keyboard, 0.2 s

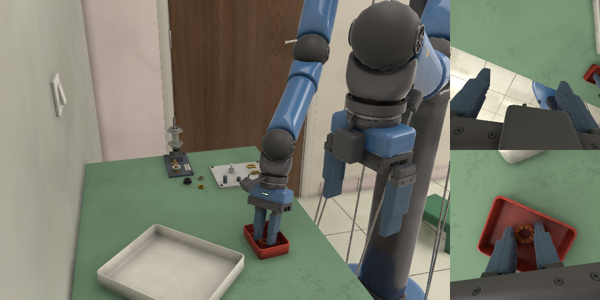R 94 608 829, -13 94 -32, -80 9 60, 27. L 180 304 484, 0 100 0, -48 0 88, 94. Base. Camera 631, 0 42 91, 100 0 0

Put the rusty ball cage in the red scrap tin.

R> d1 z10
